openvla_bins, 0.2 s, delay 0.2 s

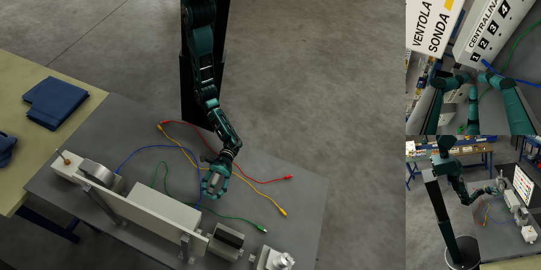R 26 236 971, -41 91 -12, 13 19 97, 21, tips 0 -18 153, 16 9 153, -16 9 153. Base. Camera 1032, 5 -55 -83

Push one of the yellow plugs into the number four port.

165 127 125 133 114 105 35 128 128 128 128 128 128 128 128 128 128 128 128
